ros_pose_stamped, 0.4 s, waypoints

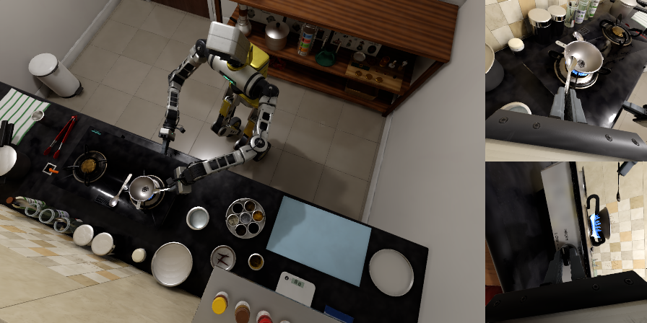R 590 -40 63, 82 52 -23, 20 13 97, 15. L 692 198 222, 58 -41 -71, -58 -82 0, 8. Base. Camera 654 615 1309, -24 -23 -94, -68 74 -1
right_pose: {position: {x: 0.5904, y: -0.0396, z: 0.0633}, orientation: {x: 0.377, y: 0.689, z: 0.542, w: 0.299}}
right_gripper: {position: 0.0146}
left_pose: {position: {x: 0.6916, y: 0.1978, z: 0.2218}, orientation: {x: 0.881, y: -0.279, z: 0.363, w: 0.116}}
left_gripper: {position: 0.0082}
base: {forward: 0.0000, left: 0.0000, turn_left: 0.000}

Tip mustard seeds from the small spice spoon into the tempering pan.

right_pose: {position: {x: 0.5922, y: -0.0334, z: 0.0604}, orientation: {x: 0.376, y: 0.694, z: 0.541, w: 0.291}}
right_gripper: {position: 0.0118}
left_pose: {position: {x: 0.6926, y: 0.1987, z: 0.2207}, orientation: {x: 0.881, y: -0.279, z: 0.363, w: 0.117}}
left_gripper: {position: 0.0059}
